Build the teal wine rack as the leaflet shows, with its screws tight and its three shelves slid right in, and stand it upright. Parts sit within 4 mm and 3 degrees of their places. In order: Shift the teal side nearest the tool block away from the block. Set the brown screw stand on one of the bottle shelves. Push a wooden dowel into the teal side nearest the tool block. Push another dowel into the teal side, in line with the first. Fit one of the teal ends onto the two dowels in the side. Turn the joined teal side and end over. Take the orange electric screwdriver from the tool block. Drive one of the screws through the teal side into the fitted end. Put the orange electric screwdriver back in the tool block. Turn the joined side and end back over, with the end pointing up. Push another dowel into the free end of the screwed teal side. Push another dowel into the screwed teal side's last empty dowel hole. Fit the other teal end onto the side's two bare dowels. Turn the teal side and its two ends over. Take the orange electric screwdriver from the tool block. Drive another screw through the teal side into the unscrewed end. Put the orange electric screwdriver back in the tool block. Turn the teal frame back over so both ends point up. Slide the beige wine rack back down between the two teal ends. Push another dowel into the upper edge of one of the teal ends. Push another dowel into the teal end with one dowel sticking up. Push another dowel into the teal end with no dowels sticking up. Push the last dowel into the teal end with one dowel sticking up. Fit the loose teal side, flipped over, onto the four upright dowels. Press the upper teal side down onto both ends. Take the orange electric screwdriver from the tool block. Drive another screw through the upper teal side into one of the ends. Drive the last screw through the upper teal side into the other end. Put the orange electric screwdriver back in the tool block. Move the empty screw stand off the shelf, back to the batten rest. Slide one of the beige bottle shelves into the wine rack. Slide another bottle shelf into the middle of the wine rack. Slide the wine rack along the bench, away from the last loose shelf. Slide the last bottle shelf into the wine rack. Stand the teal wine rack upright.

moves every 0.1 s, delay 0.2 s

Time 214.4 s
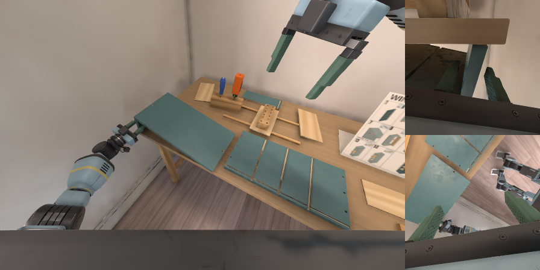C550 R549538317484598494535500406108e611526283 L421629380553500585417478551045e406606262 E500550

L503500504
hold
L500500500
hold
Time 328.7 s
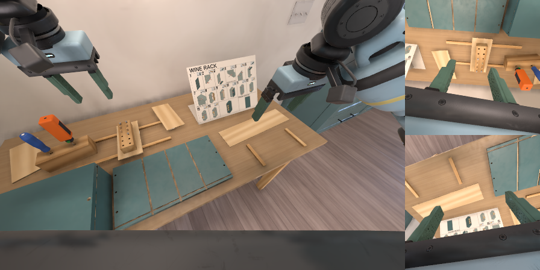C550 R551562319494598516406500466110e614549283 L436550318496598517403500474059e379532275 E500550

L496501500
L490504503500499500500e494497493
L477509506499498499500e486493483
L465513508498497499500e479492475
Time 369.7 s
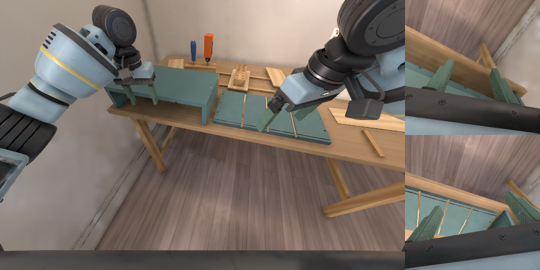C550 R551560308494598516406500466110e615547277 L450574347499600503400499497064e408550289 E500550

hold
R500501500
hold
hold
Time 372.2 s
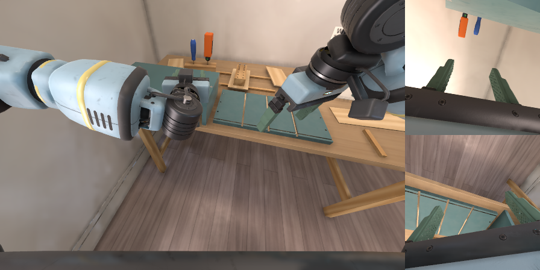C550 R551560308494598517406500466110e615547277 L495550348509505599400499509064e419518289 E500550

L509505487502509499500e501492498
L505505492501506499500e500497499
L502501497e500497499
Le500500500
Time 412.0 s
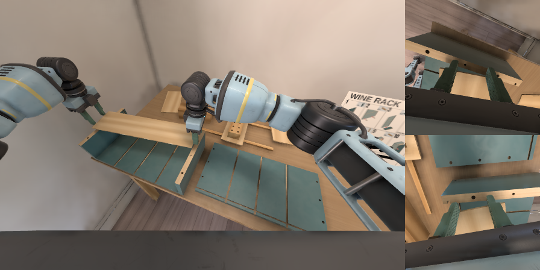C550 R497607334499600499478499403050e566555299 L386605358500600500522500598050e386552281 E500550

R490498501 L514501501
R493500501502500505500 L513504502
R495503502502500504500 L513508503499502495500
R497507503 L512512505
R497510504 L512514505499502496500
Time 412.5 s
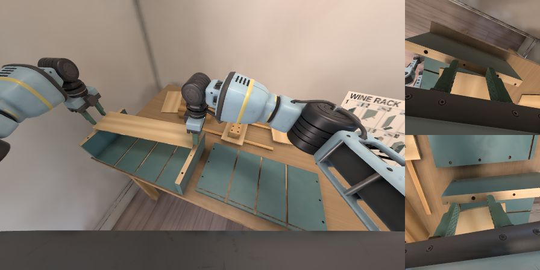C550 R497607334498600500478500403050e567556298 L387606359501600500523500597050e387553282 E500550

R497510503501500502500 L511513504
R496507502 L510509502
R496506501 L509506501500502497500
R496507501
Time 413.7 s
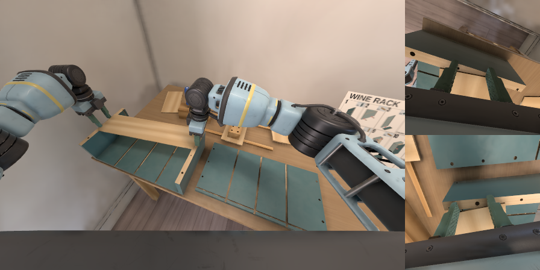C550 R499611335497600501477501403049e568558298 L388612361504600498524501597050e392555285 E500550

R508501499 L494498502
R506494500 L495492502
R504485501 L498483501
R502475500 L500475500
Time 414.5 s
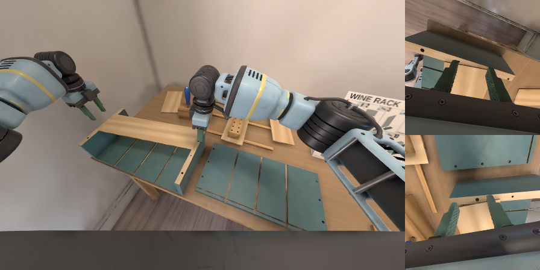C550 R501599334496600501477500403050e572553299 L386600362505600499525500597050e392549286 E500550

L500498500
hold
hold
R505501499500500501500 L504501498503500499488
R511501497 L508501495507500498485
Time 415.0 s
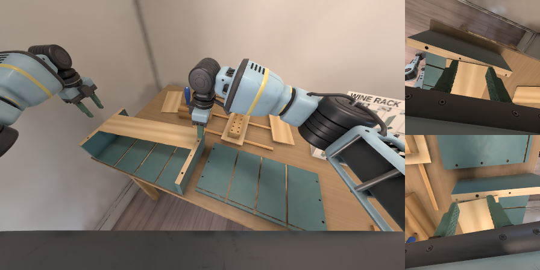C550 R501597334496600501477500403050e571552299 L386598362505600499525500597050e392548286 E500550

R517501496501500502500e522500497 L512502492511500497500
R521501495501500502500 L516501490514499497500
R525501494500500503500 L519501488516499496500
R529502493500500504500 L523502487518500495500e468507460
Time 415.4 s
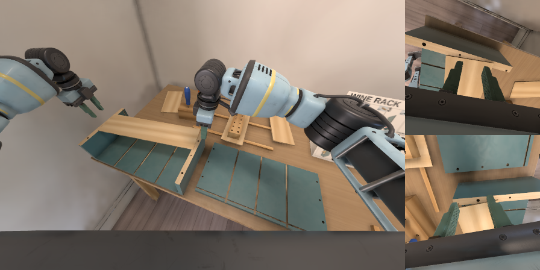C550 R507598333494600502477501403050e580552297 L390598359508599511525487596035e379553275 E500550

R533501493501500504500 L525503485520500495500
R536501492501500504500 L527504483523499495500
R537502492500500504500 L529505482524499494500
R536502492500500503500 L529505482524500494500
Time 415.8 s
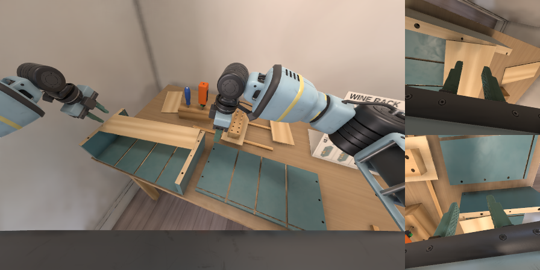C550 R520598330489599503477501403050e596555292 L400600353513592538522460589035e366556257 E500550

R532501493500500503500 L529506482524500494500
R521501496 L527507483523500495500
R511501498500500501500 L524507484520500495500
R504501500 L522508485518500495500e497513481
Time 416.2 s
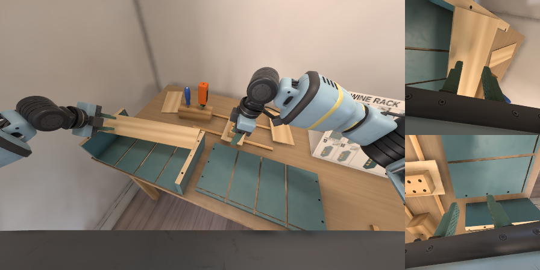C550 R534599327484599504477500403050e609557285 L412602345519571567517430569035e360557242 E500550

R502500500 L521508485518500496500e499518483
R501500500500500500500 L521508486517500497500e502524485
L520506486517500496500e505530484
Re501497500 L520508486518499496500e508537481
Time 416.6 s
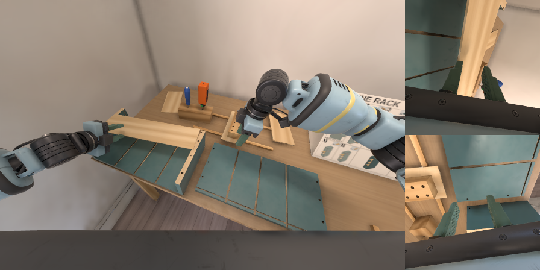C550 R536599326483599504477500403050e610557284 L422605338523549584512413548035e359564234 E500550

L520510485518499497500e513541480
L521509484518499496500e520550474
L522511483519500496500e532562462
L520511484518499496500e542565455
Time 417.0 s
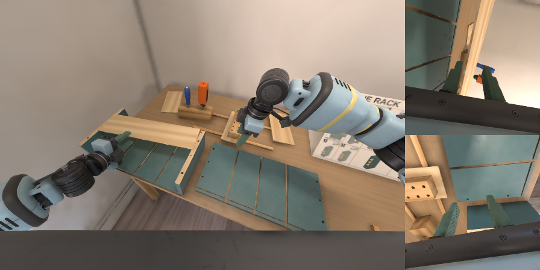C550 R536599327483598504477500403050e610556284 L430608332525525594506403524035e365582226 E500550

L514508488514499498500e543552460
L508507492509499499500e533534472
Le517516486
hold
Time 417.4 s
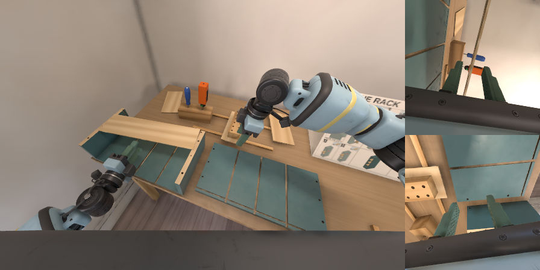C550 R536599327483598504477500403050e610556284 L437612326524502597501400502035e380603210 E500550

L500500500
hold
L500500501
L501500505
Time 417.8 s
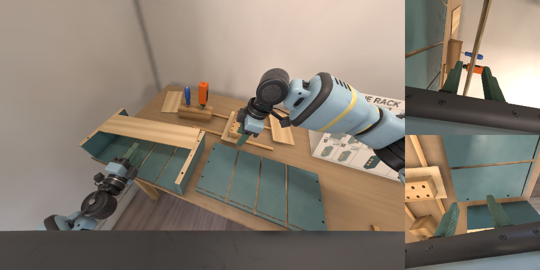C550 R536599327483598504477500403050e610556284 L438612325524500597500400500035e382604208 E500550

L501500510500499500500
L502500517
L503500521
L504500523
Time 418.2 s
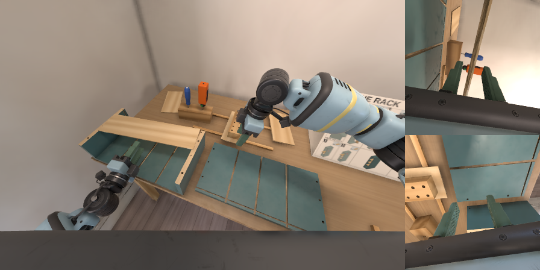C550 R536599327483598504477500403050e610556284 L438612330523500597500400500035e383605213 E500550

L505500522
L505500520
L503500517
L503500512
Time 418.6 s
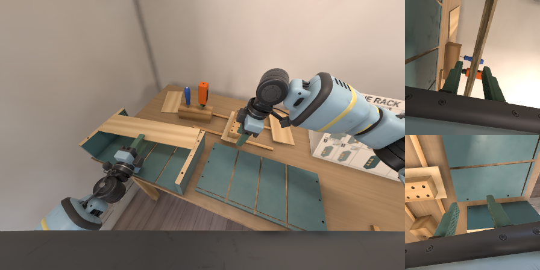C550 R536599327483598504477500403050e610556284 L440612339523500597500400500035e385607221 E500550

L502500507
L501500503
hold
hold
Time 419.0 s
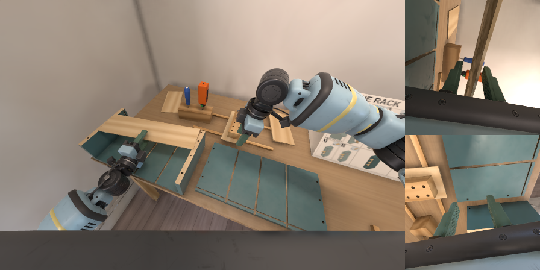C550 R536599327483598504477500403050e610556284 L441612343523500597500400500035e386608225 E500550

L499500500500499500466
hold
L500500500500500500500
hold
hold
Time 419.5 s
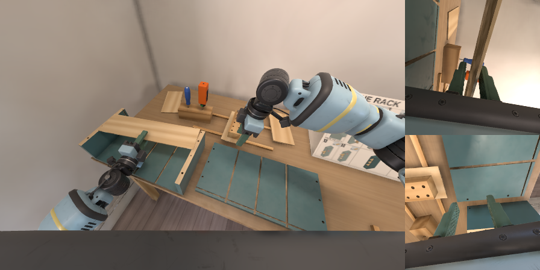C550 R536599327483598504477500403050e610556284 L441611343522500597500400500009e386607225 E500550

hold
hold
hold
L500500500498500501500
L501495501496500502500
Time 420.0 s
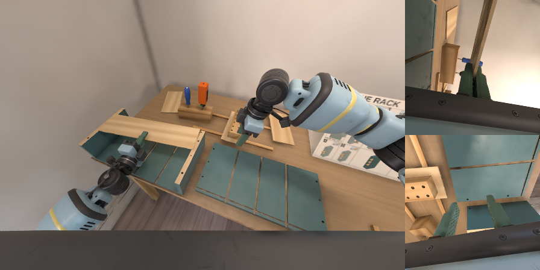C550 R536599327483598504477500403050e610556285 L441611343522500597500400500003e386607226 E500550

L501487502491501504500
L501482503486501505500
L501484504481501506500
L501487504479501506500
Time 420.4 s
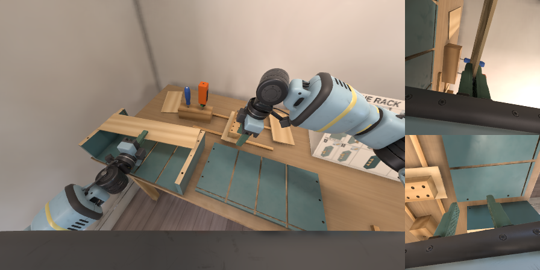C550 R536599327483598504477500403050e610556284 L441607343523510597503400509003e376596234 E500550

L501487505478502506500
L503487506478502506500
L504487508478501506500
L504488509478501506500
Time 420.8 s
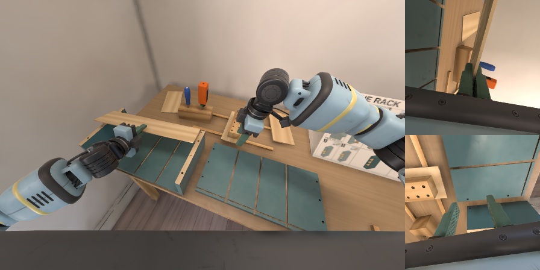C550 R536599327483598504477500403050e610556284 L442602345522541588513409539003e371580249 E500550

L505489509478501506500
L505489510478501506500
L505490511478501506500
L505491512478502506500
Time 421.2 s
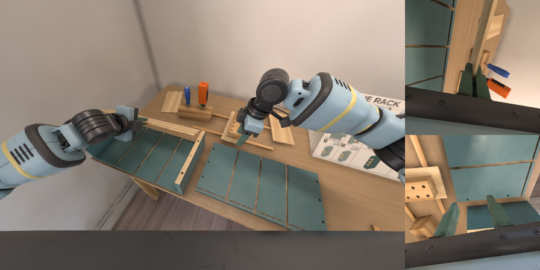C550 R536599327483598504477500403050e610556284 L444597349518569570522428566003e376572265 E500550

L506492513478501506500
L506492513479501506500
L506494513479501506500
L506495514479501505500
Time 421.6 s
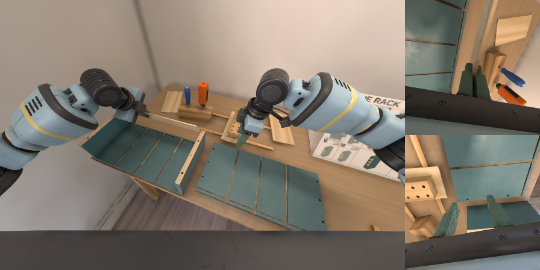C550 R536599327483599504477500403050e610556284 L446593355511590543530456585003e389565280 E500550

L506497514479501506500
L506497514480501506500
L504498510485500505500
L502499507491500503500
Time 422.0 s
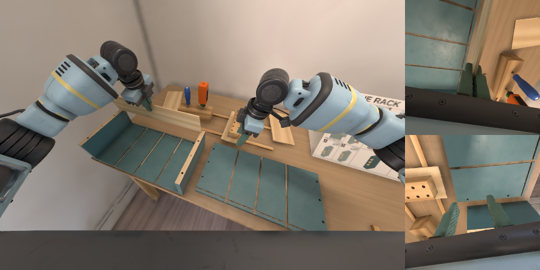C550 R536599327483598504477500403050e610556284 L448592360504599512535488593003e408556293 E500550

L500500503496500502500
hold
hold
hold
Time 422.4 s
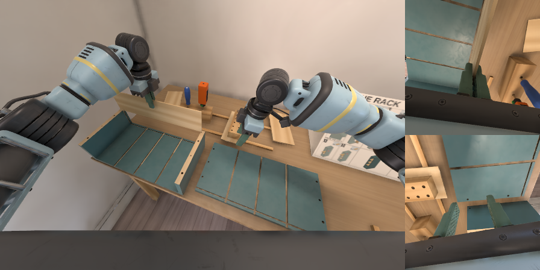C550 R536599327483598504477500403050e610556284 L449591363499600499535501594003e415553296 E500550

L500500502
L500500504501500501500
L500501503
L500502502501501501500
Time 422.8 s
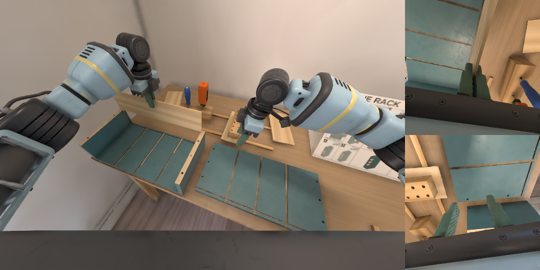C550 R536599327483598504477500403050e610556284 L449591364499600500535500594003e416552296 E500550

L500503501
L501502500
L500502499
hold
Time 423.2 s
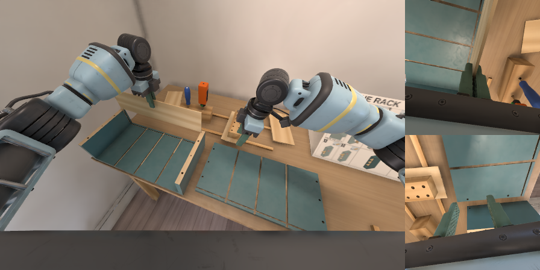C550 R536599327483598504477500403050e610556284 L449592364499600501536500593003e416553296 E500550

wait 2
L499500499
L500500499
L501501499
L502502500500501501500
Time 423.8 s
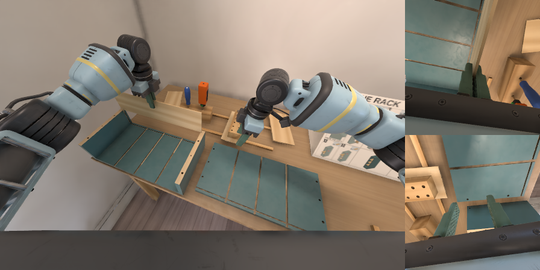C550 R536599327483598504477500403050e610556284 L449593364499600501536500593003e415553296 E500550

L502503500
L503502500
L502502500500500499500
L501502500
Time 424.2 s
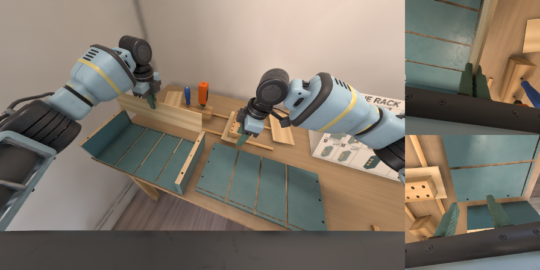C550 R536599327483598504477500403050e610556284 L450594364498600501536500593003e416554296 E500550

hold
L500501499
L500500499499499498500
hold
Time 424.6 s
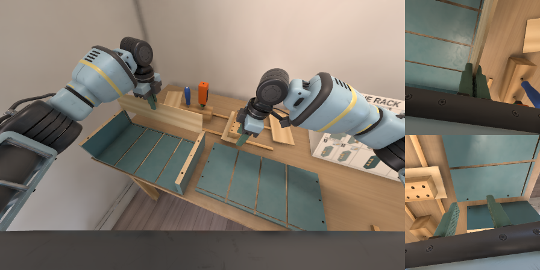C550 R536599327483598504477500403050e610556284 L450594364498600501536500593003e416554296 E500550

L500501499
L500501498
hold
L500500499499499498500
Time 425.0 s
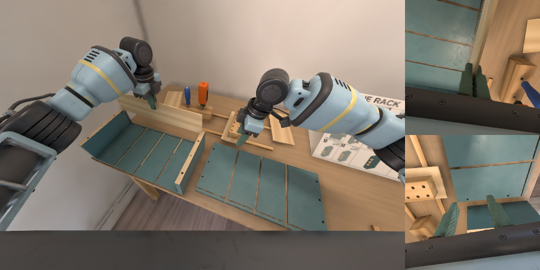C550 R536599327483598504477500403050e610556284 L450594363498600501536500593003e415554296 E500550

L500500500
L499499500
L499499501
L498500501
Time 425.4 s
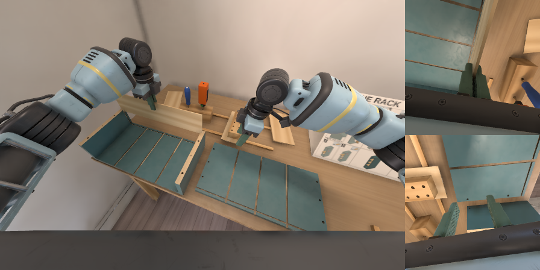C550 R536599326483598504477500403050e610556284 L450595363499600501536500593003e415555296 E500550

L499500501500500500500
hold
hold
hold
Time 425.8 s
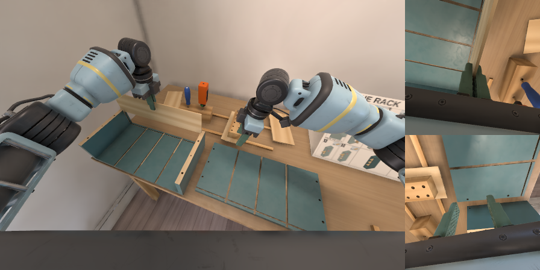C550 R536599327483598504477500403050e610556284 L449595364500600500536500593003e415554296 E500550

L500505500
L500512500
L499518500
L499520500e498507498
L500522500e499507498
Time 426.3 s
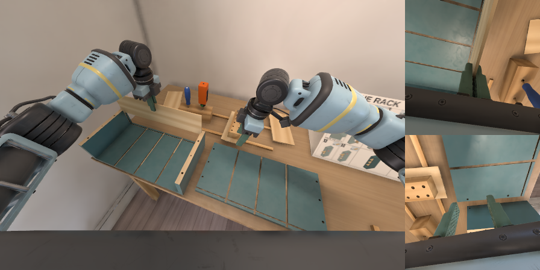C550 R536599327483598504477500403050e610556284 L449598364500600500536500593003e415557295 E500550

L500522500
L500521500
L499519500
L499518500
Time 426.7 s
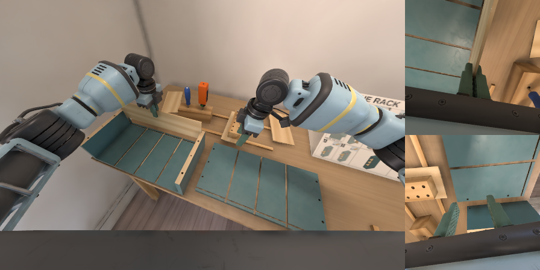C550 R536599327483598504477500403050e610556284 L449608364500600500535500593003e415561295 E500550

L499518500
L500516500
L499512500
L499509500
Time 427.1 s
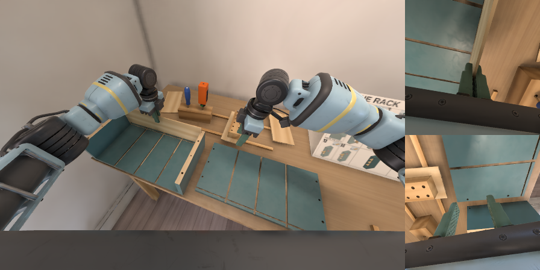C550 R536599327483598504477500403050e610556284 L449616364500600500536500593003e416564294 E500550

L499508500
L499506500
L499504500
L499503500
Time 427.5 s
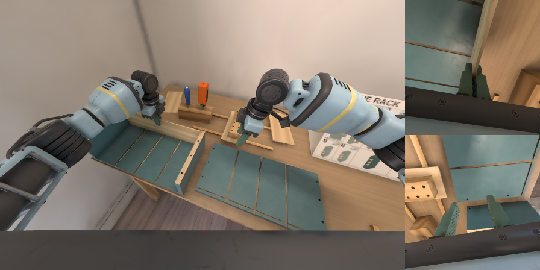C550 R536599327483598504477500403050e610556284 L449620364500600500536500593003e416566294 E500550

hold
hold
L500500500500500500500
hold
hold
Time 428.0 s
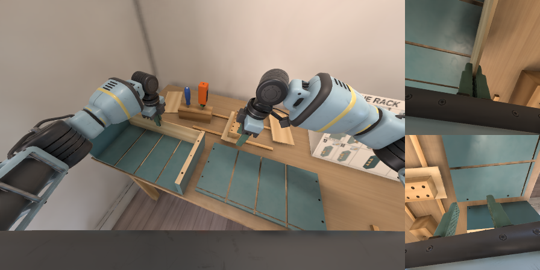C550 R536599327483598504477500403050e610556284 L449620364500600500536500593003e416566294 E500550

hold
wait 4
L500500500500500500527
L500502500
L500503500
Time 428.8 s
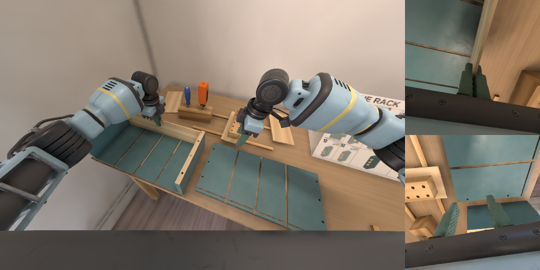C550 R536599327483598504477500403050e610556284 L449620364500600500536500593005e416566294 E500550

hold
hold
hold
L500498500
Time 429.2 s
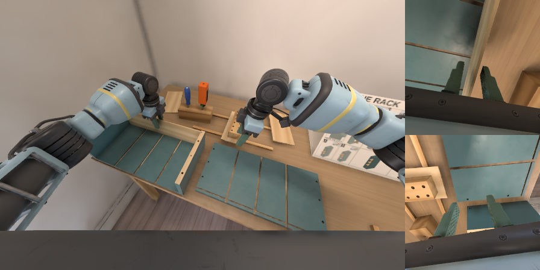C550 R536599327483598504477500403050e610556284 L449620364500600500536500593030e416566294 E500550

L500491500
L500482500
L500470500
L500463500
L500468500
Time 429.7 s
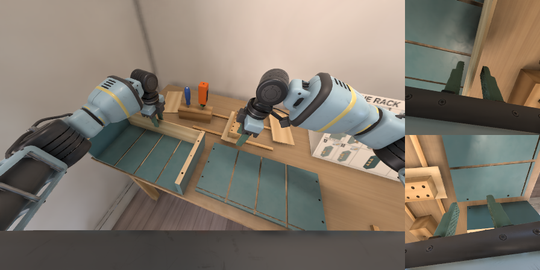C550 R536599327483598504477500403050e610556284 L449615364500600501536499593030e415563294 E500550

L500479500
L500490500
hold
L500501500
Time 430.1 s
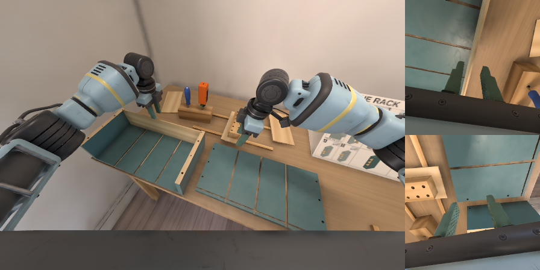C550 R536599327483598504477500403050e610556284 L449603364500600501536499593030e415559295 E500550

hold
L499500499
L497497496
L492492493
L486485487
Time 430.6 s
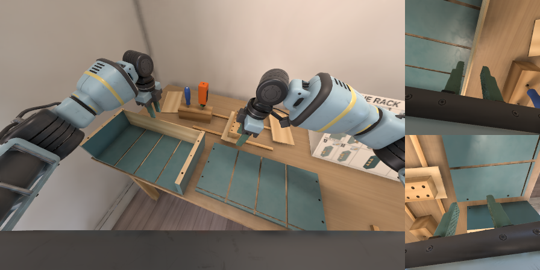C550 R536599327483598504477500403050e610556284 L449602363500600500536500593030e414559295 E500550

L482480482
L479477480e470491489
L480478481e471485489
L485484485e478485492
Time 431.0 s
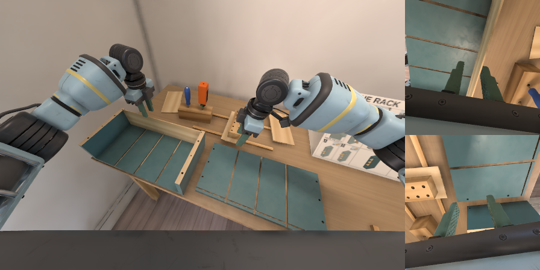C550 R536599327483598504477500403050e610556284 L442595356500600501536499593030e403557291 E500550

L492491491e487490494
L496496496
L499498499
hold
